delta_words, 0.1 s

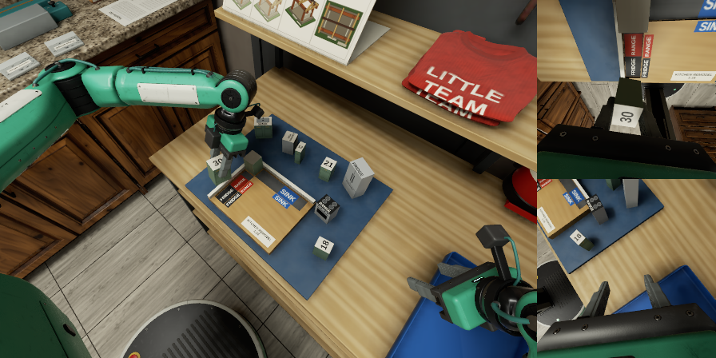R 271 516 99, -17 89 42, 93 0 37, 58. L -155 540 376, -35 90 -27, 58 -1 -82, 37. Base. Camera 691, -4 85 53, 100 5 0

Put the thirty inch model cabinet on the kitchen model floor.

R right 0 L right 16 down 1 near 4 cw 9 tipright 1 close 10 B500500500
